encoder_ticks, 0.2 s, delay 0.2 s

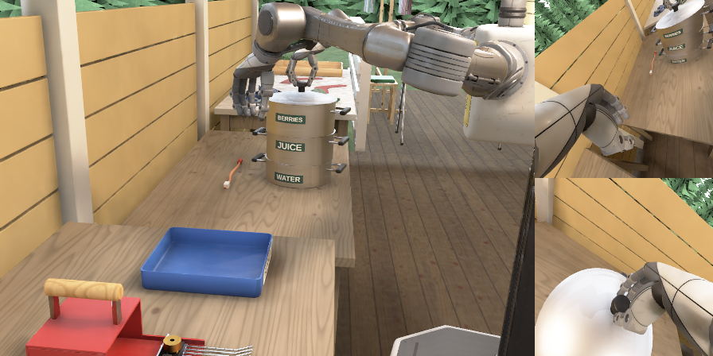R joints 70 74 -64 113 66 -62 51, 689 -286 355, 1 1 -100, 98 19 1, 30, tips 15 28 134, 27 74 135, 6 75 135, -11 69 131. L joints 42 94 -29 115 100 -60 1, 580 421 393, 0 0 -100, -82 57 0, 32, tips 15 -27 134, 25 -75 135, 6 -75 136, -11 -75 131. Torso joints 726. Base. Camera 108 1605 660, 33 -89 -32, -93 -36 2
2847,2887,1320,3339,2794,1342,2631,30,15,28,134,27,74,135,6,75,135,-11,69,131,2525,3115,1720,3359,3191,1366,2057,32,15,-27,134,25,-75,135,6,-75,136,-11,-75,131,726,0,0,2048

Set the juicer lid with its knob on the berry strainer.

2845,2867,1313,3355,2718,1264,2793,15,14,65,119,23,49,126,6,61,130,-11,69,131,2525,3114,1720,3359,3191,1366,2058,31,15,-27,134,25,-75,135,6,-75,135,-11,-76,131,726,0,0,2048
